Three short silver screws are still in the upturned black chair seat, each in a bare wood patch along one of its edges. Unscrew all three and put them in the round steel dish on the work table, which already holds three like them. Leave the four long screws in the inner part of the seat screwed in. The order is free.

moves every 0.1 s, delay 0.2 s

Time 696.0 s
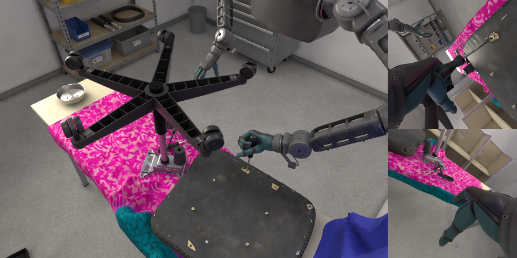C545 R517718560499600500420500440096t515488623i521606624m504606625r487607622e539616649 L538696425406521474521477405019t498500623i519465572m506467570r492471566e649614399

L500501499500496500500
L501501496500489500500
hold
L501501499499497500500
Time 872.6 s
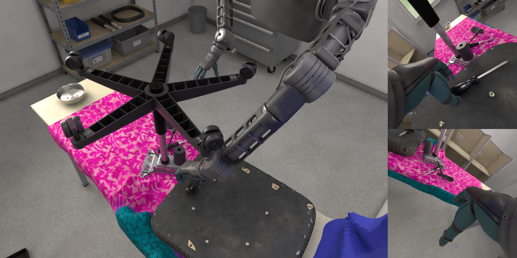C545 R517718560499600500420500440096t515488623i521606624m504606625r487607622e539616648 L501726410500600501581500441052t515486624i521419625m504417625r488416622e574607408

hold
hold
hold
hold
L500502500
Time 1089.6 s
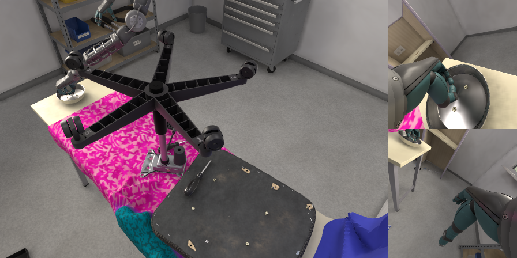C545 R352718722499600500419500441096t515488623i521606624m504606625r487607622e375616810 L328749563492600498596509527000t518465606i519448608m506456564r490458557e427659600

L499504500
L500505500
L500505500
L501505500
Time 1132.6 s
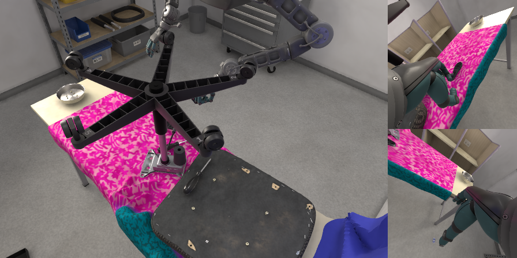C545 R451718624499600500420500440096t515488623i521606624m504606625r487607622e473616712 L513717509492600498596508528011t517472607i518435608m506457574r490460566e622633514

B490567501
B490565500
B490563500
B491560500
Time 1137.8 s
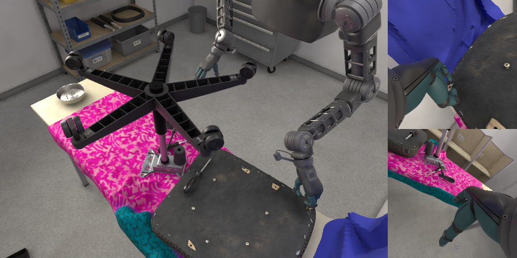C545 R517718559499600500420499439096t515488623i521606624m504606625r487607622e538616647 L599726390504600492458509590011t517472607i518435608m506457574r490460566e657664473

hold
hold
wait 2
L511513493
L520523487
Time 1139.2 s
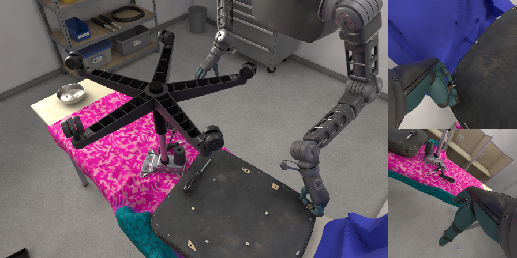C545 R518718559499600500420500439096t515488623i521606624m504606625r487607622e538616647 L605733386504600492457509590011t517472607i518435608m506457574r490460566e658664472

L500501500
hold
hold
L500501500
hold
hold
L499500500
hold
hold
L499500500
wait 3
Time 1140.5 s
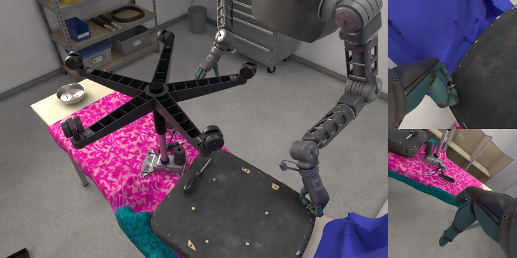C545 R518718559499600500420500439096t515488623i521606624m504606625r487607622e538616647 L605733386504600492457509590011t517472606i518435608m506457574r490460566e657664472

Lt501501500
L500501499
hold
L500501500
hold
Lt500500501
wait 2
L500501500t500495500i500505500
hold
Li500505500
Li501505500
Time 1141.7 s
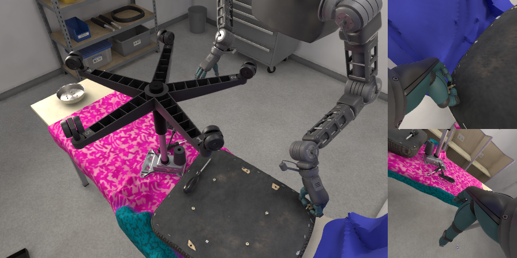C545 R518718559499600500420500439096t515488623i521606624m504606625r487607622e538616647 L605733386504600492457509590010t517471606i518436608m506457574r490460566e657664472

Lt500499500i501505500
Lt500502501i501505500
Lt500504501i500505500
Li500505500
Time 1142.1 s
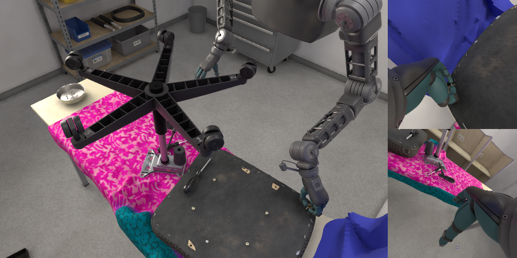C545 R518718559499600500420499439096t515488623i521606624m504606625r487607622e538616647 L605733386504600492457509590002t517467606i519442608m506457574r490460566e657664471

Lt500499500i500501499
Lt500496499i500502498m500500498r500500498
Lt501495499m500500497r500500497
L500502500i501503499
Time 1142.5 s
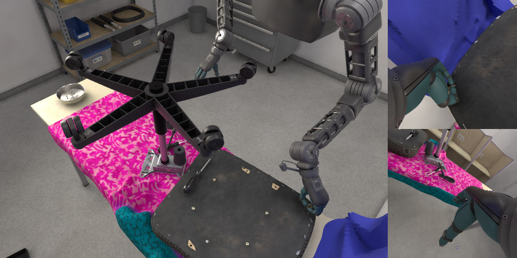C545 R518718558499600500420499439096t515488623i521606624m504606625r487607622e538616647 L605733386504600492457509590002t517469606i519447608m506457574r490460566e657664471

L500501500t500497499m500500497r500500497
Lm500500497r500500497
Li500504498m500500497
Lm500500497r500500497
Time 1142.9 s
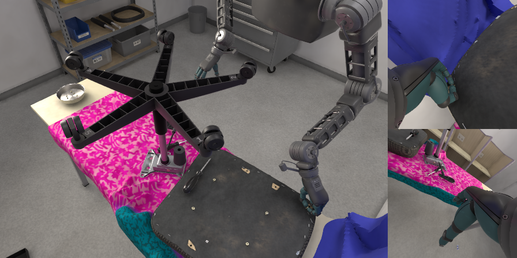C545 R518718558499600500420499439096t515488623i521606624m504606625r487607622e538616647 L605734386504600492457509590000t518465605i519447607m507457571r490460563e657664471

Lm500500497
Li500503498m500500497r500499498
hold
hold
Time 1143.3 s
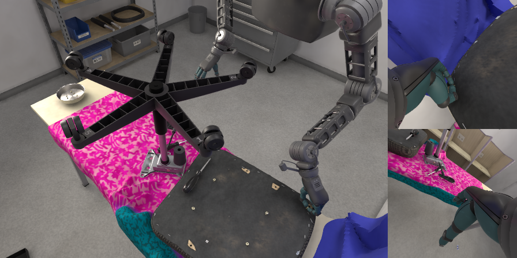C545 R518718558499600500420499439096t515488623i521606624m504606625r487607622e538616647 L605734386504600492457509590000t518465605i519447608m507456567r490459559e657664472

Li501504498m500499499r500499499
hold
hold
L500499500
L500496500
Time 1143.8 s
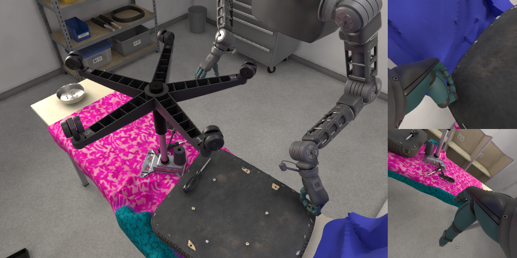C545 R518718558499600500420499439096t515488623i521606624m504606625r487607622e538616647 L605734386504600492457509590000t518465605i519446608m507456565r490458558e657664472

L500493500t500499500i500503499
L500490500i500503498m500500501
L500489500
L501490500
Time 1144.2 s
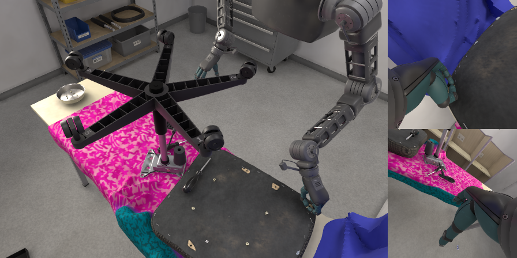C545 R518718559499600500420500439096t515488623i521606624m504606625r487607622e538616647 L605732386504600492457509590000t518465606i519446608m507456564r490458558e657664472

L500493500
hold
hold
hold
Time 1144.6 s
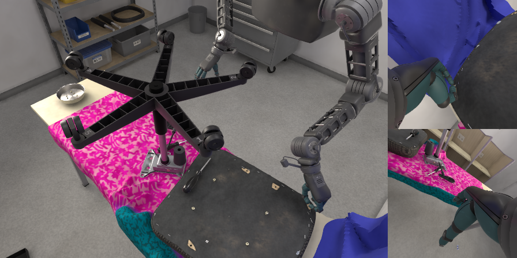C545 R518718559499600500420500439096t515488623i521606624m504606625r487607622e538616647 L605728386504600492457509590000t517465606i519446608m507456565r490458558e658663472

L496496504500505500500
L492492509500510500500
L490489514500515500500
L489488516500517500500
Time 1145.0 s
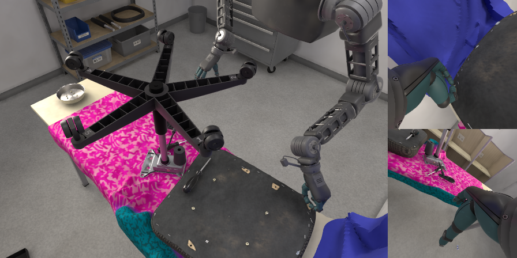C545 R518718559499600500420499439096t515488623i521606624m504606625r487607622e538616647 L604727387504600492459509591000t517465606i519446608m507456565r490458558e659663472

L490489518500518500500e523486498
L490492519500517500500e523485497
L491496521500517500500
L492498521500518501500
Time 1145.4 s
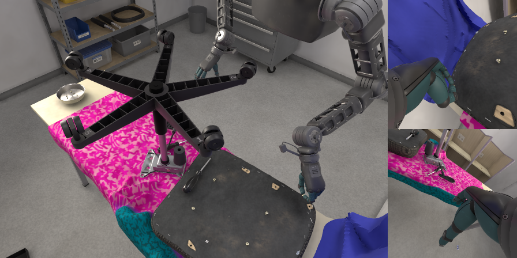C545 R518718559499600500420500439096t515488623i521606624m504606625r487607622e538616647 L599722393502600491482509598000t517465606i519446608m507456565r490458558e667658473

L493499522500518501500
L493498521500518500500
L492498522500518500500
L492498522500517500500
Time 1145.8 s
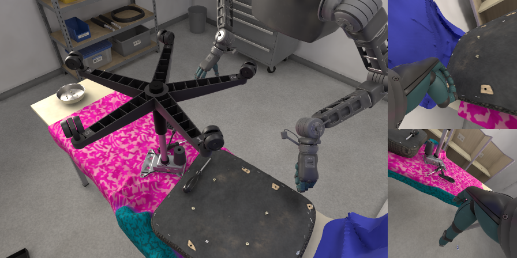C545 R518718559499600500420500439096t515488623i521606624m504606625r487607622e538616647 L596721402499600491508509599000t517465606i519446608m507456565r490458558e676652472

L493498522500517500500e515484488
L493499522500518500500
L493498521500518500500
L492499521501517500500
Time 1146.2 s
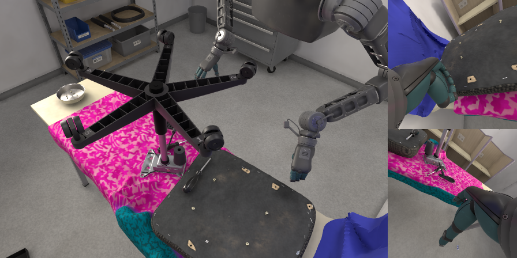C545 R518718559499600500420500439096t515488623i521606624m504606625r487607622e538616647 L592720412497600491533509594000t517465606i519446608m507456565r490458558e682645469

L492499521501517501500
L492498521500518501500
L493498521500518500500
L493498521500518500500
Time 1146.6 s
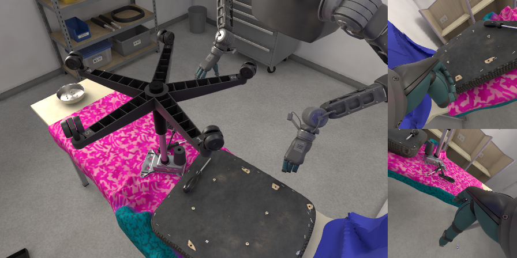C545 R518718559499600500420500439096t515488623i521606624m504606625r487607622e538616647 L588719421495600493557509582000t517465606i519446608m507456565r490458558e687639463

L492498521500517500500
L492498521500517500500e500490475
L492498521500518500500
L492498520500518500500
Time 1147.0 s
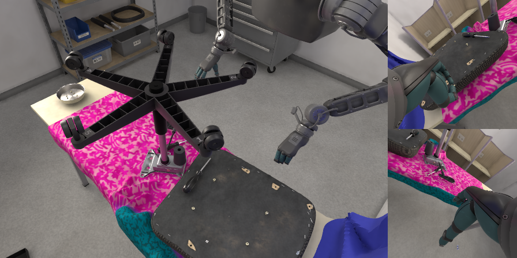C545 R518718558499600500420500439096t515488623i521606624m504606625r487607622e538616647 L585719430493600494576509564000t517465606i519446608m507456565r490458558e689635456

L492499521501517500500
L493499521501517500500
L494499517500514500500
L496499511500510500500
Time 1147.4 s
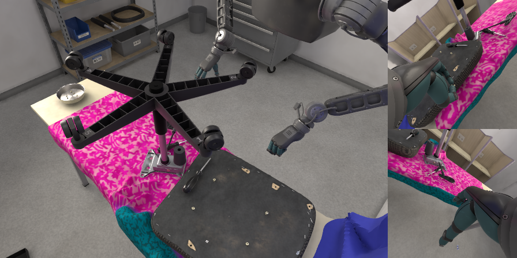C545 R518718559499600500420500439096t515488623i521606624m504606625r487607622e538616647 L581718440492600496590509542000t517465606i519446608m507456565r490458558e688631445

L498499506
L499499502500502500500
hold
L500500500
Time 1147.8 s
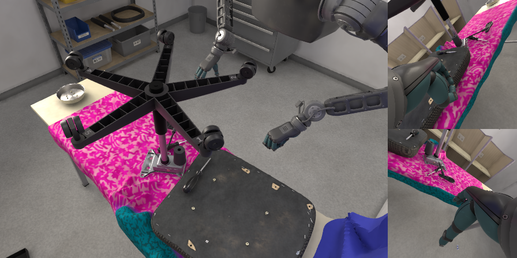C545 R518718559499600500420500439096t515488623i521606624m504606625r487607622e538616647 L579717445491600497596509528000t517465606i519446608m507456565r490458558e686630439

hold
B500497500
B501493500
B502487500
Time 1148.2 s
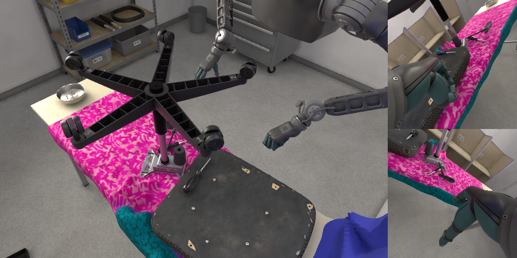C545 R518718559499600500420500439096t515488623i521606624m504606625r487607622e538616647 L579717445491600497596509527000t517465606i519446608m507456565r490458558e686630438

B503482500
B504477500
B504472500
B504467500
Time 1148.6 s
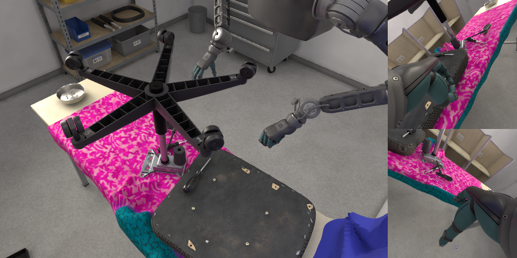C545 R513718563499600500420500439096t515488623i521606624m504606625r487607622e535616650 L575717449491600497596509527000t517465606i519446608m507456565r490458558e682630442

B505463501
B507459501
B507454500
B507450500
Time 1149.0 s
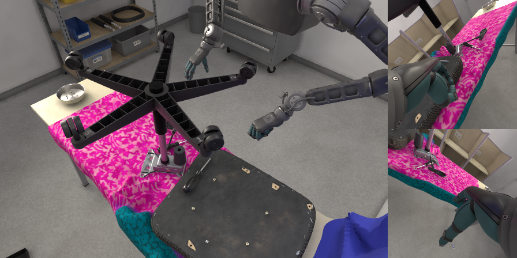C545 R503718573499600500421500439096t515488623i521606624m504606625r487607622e525616660 L564717460491600497596509527000t517465606i519446608m507456565r490458558e672630452

B508446500
B509443500
B509440500
B509437501
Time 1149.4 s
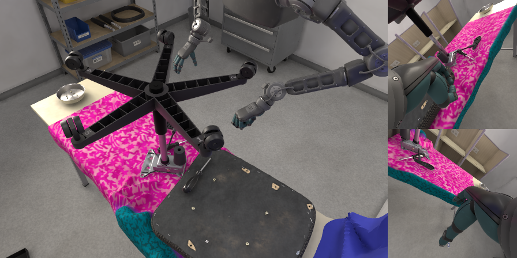C545 R487718588499600500421499439096t515488623i521606624m504606625r487607622e509616675 L548717475491600497596509527000t517465606i519446608m507456565r490458558e657630467

Lt500498498i500503499r500500501 B510434501
B510431501
B510429500
B511428500
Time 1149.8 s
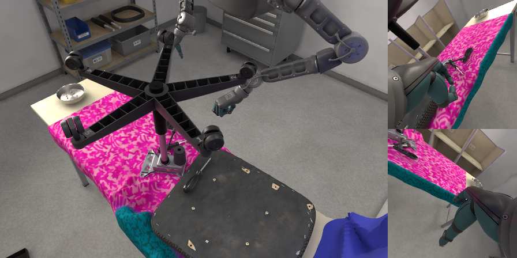C545 R467718608499600500421499439096t515488623i521606624m504606625r487607622e490616694 L528717494491600497596509528000t518465606i519446608m507456565r490458558e638630486

Lt500499499i501502499m500500501 B511427500
Lr500501501 B511426501
Lm500500502 B511425501
Li500502499 B511425501
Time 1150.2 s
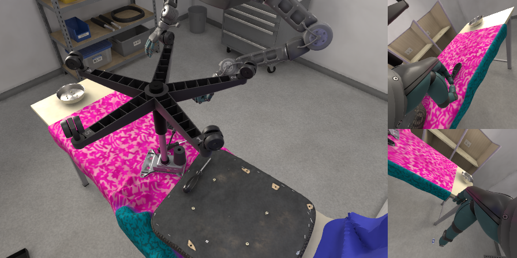C545 R444718630499600500421499439096t515488623i521606624m504606625r487607622e467616715 L506717516491600497596509528000t518465606i519446608m507456566r490458559e615630508

Lr500500501 B511426500
B510426500
B510427500
B511428501
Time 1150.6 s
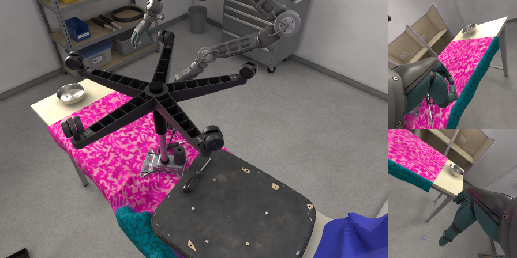C545 R421718652499600500421499439096t515488623i521606624m504606625r487607622e444616738 L483717539491600497596509528000t518465606i519446608m507456567r490459560e592630530

B510430501
B509432501
B510434500
B509437500
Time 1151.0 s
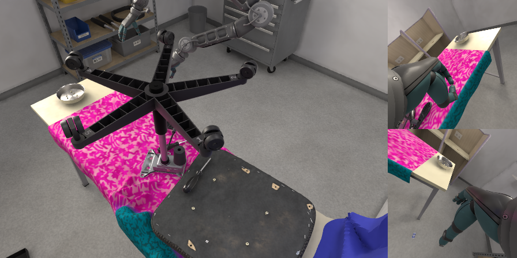C545 R398718674499600500421499439096t515488623i521606624m504606625r487607622e421616760 L460717561491600497596509528000t518465606i519446608m507456567r490459560e570630553

B508440500
B508443501
B508446501
B507450500
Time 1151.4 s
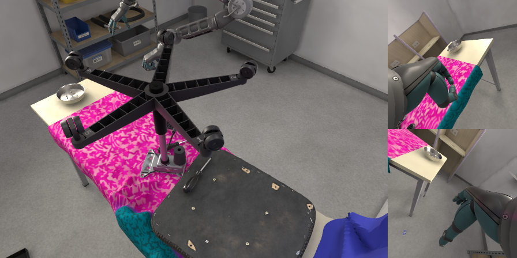C545 R379718693499600500421500439096t515488623i521606624m504606625r487607622e401616779 L441717580492600497596509528000t518465606i519446608m507456567r490459560e550630572

B506455500
B506459500
B505463500
B504468500
